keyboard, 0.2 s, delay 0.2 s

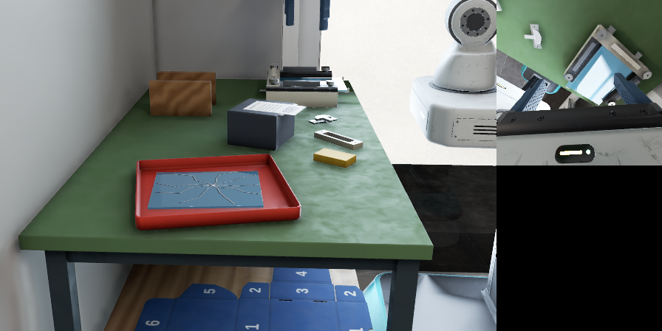R 145 188 1543, 2 100 1, -62 0 78, 110. Base. Camera 402, 0 34 94, 100 0 0

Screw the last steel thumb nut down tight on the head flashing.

esc
